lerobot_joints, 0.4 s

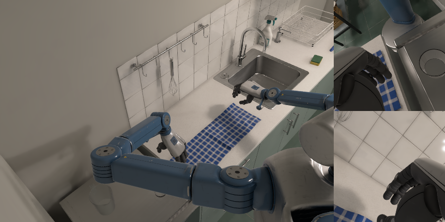R joints 74 17 -106 56 -39 -1 127, 983 48 128, 36 31 -88, 66 58 47, 35, tips 22 38 176, 30 94 178, 6 95 178, -18 96 173, -39 98 155. L joints 67 74 -91 102 98 -70 -103, 558 499 107, 21 24 -95, 54 78 32, 99, tips 21 -6 177, 30 -126 178, 6 -127 178, -18 -127 173, -39 -129 154. Torso joints 624. Camera -367 419 1425, 70 5 -72, 1 -100 -6
{"right_j1.pos": 73.9, "right_j2.pos": 16.7, "right_j3.pos": -105.6, "right_j4.pos": 56.2, "right_j5.pos": -39.4, "right_j6.pos": -1.1, "right_j7.pos": 127.2, "right_grip.pos": 26, "right_thumb_x.pos": 21.6, "right_thumb_y.pos": 38.1, "right_thumb_z.pos": 176.4, "right_index_x.pos": 29.5, "right_index_y.pos": 94.4, "right_index_z.pos": 177.9, "right_middle_x.pos": 5.9, "right_middle_y.pos": 94.7, "right_middle_z.pos": 177.6, "right_ring_x.pos": -17.6, "right_ring_y.pos": 95.6, "right_ring_z.pos": 172.8, "right_little_x.pos": -38.9, "right_little_y.pos": 98.3, "right_little_z.pos": 154.9, "left_j1.pos": 67.0, "left_j2.pos": 73.9, "left_j3.pos": -91.1, "left_j4.pos": 102.0, "left_j5.pos": 97.8, "left_j6.pos": -69.5, "left_j7.pos": -102.6, "left_grip.pos": 73, "left_thumb_x.pos": 21.1, "left_thumb_y.pos": -6.2, "left_thumb_z.pos": 176.9, "left_index_x.pos": 29.9, "left_index_y.pos": -126.1, "left_index_z.pos": 178.1, "left_middle_x.pos": 5.9, "left_middle_y.pos": -126.7, "left_middle_z.pos": 178.1, "left_ring_x.pos": -18.1, "left_ring_y.pos": -126.7, "left_ring_z.pos": 173.0, "left_little_x.pos": -39.5, "left_little_y.pos": -129.5, "left_little_z.pos": 154.2, "t1.pos": 624.0}

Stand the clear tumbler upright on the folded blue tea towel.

{"right_j1.pos": 82.2, "right_j2.pos": 23.8, "right_j3.pos": -115.0, "right_j4.pos": 70.4, "right_j5.pos": -34.1, "right_j6.pos": -6.4, "right_j7.pos": 129.3, "right_grip.pos": 26, "right_thumb_x.pos": 21.7, "right_thumb_y.pos": 37.5, "right_thumb_z.pos": 176.7, "right_index_x.pos": 29.6, "right_index_y.pos": 94.9, "right_index_z.pos": 178.1, "right_middle_x.pos": 6.0, "right_middle_y.pos": 94.7, "right_middle_z.pos": 177.6, "right_ring_x.pos": -17.3, "right_ring_y.pos": 95.8, "right_ring_z.pos": 172.4, "right_little_x.pos": -38.8, "right_little_y.pos": 98.5, "right_little_z.pos": 154.9, "left_j1.pos": 62.2, "left_j2.pos": 81.1, "left_j3.pos": -89.8, "left_j4.pos": 100.8, "left_j5.pos": 110.8, "left_j6.pos": -67.2, "left_j7.pos": -106.5, "left_grip.pos": 72, "left_thumb_x.pos": 21.3, "left_thumb_y.pos": -6.9, "left_thumb_z.pos": 176.9, "left_index_x.pos": 29.8, "left_index_y.pos": -126.7, "left_index_z.pos": 178.0, "left_middle_x.pos": 5.8, "left_middle_y.pos": -126.8, "left_middle_z.pos": 178.2, "left_ring_x.pos": -18.0, "left_ring_y.pos": -126.7, "left_ring_z.pos": 173.0, "left_little_x.pos": -39.4, "left_little_y.pos": -129.6, "left_little_z.pos": 154.1, "t1.pos": 624.0}
